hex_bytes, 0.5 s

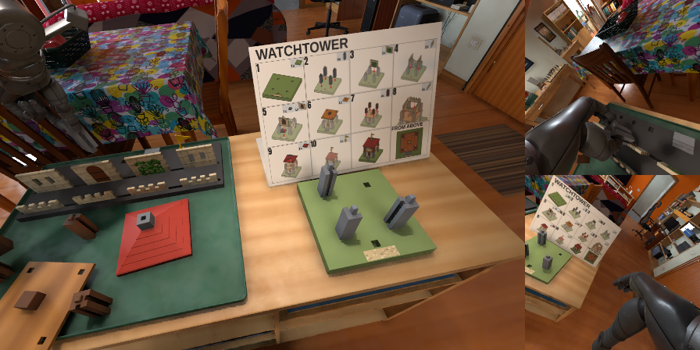R 471 113 101, 0 100 0, -5 0 100, 96, tips 15 -12 123, 21 106 124, 4 106 125, -13 107 122, -28 104 102. L -410 244 378, 0 100 1, 88 0 -47, 18, tips 15 -30 124, 24 -63 125, 7 -64 125, -10 -43 56, -22 -41 51. Base. Camera 420, -4 74 67, 100 6 0

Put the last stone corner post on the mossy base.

8008008008008008000008008008008008008008008008008008008008008008009D2C1E7D88027FCC69F76800800800800800800800800800800800800800800800800800800
